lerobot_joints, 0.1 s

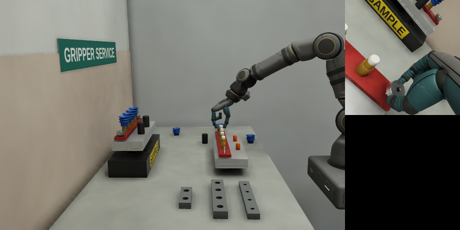R joints 30 14 1 105 32 33 -52, 501 -175 102, 0 0 -100, 100 0 0, 13, tips 13 21 104, 13 54 105, 5 38 53. Torso joints 488. Base. Camera 569 1144 413, 9 -98 -20, -100 -9 -3
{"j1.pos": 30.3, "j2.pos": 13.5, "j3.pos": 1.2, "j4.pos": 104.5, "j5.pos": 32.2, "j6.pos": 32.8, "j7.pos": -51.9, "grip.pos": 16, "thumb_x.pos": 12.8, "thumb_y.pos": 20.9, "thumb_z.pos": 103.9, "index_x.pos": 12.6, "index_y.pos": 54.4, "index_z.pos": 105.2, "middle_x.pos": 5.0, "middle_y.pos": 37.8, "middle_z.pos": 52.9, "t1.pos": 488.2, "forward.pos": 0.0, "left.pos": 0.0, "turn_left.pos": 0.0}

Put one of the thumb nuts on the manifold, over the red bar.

{"j1.pos": 30.5, "j2.pos": 14.0, "j3.pos": 1.5, "j4.pos": 105.1, "j5.pos": 32.9, "j6.pos": 31.9, "j7.pos": -52.8, "grip.pos": 0, "thumb_x.pos": 13.6, "thumb_y.pos": 30.7, "thumb_z.pos": 101.6, "index_x.pos": 14.3, "index_y.pos": 43.3, "index_z.pos": 102.0, "middle_x.pos": 5.0, "middle_y.pos": 37.4, "middle_z.pos": 53.1, "t1.pos": 488.2, "forward.pos": 0.0, "left.pos": 0.0, "turn_left.pos": 0.0}
